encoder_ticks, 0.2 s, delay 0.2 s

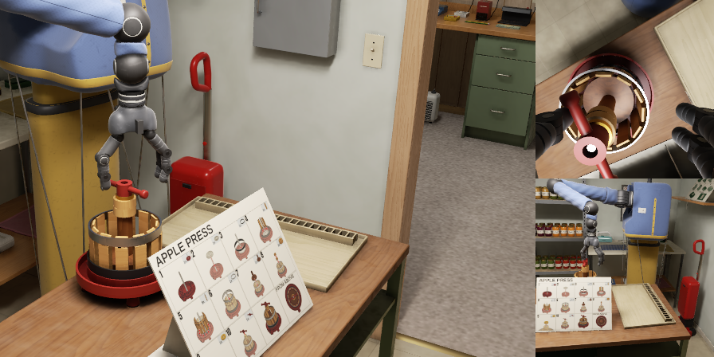R joints 112 61 -123 121 -73 2 77, 621 -396 262, 0 0 -100, 34 94 1, 115, tips 0 -70 177, 15 68 178, -15 68 178. Torso joints 846. Camera 1909 -1496 948, -58 72 -37, 77 64 5
3322,2741,651,3424,1217,2070,2924,115,0,-70,177,15,68,178,-15,68,178,846

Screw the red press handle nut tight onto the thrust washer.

3317,2732,656,3433,1219,2068,2942,115,0,-69,177,15,68,178,-15,68,178,846
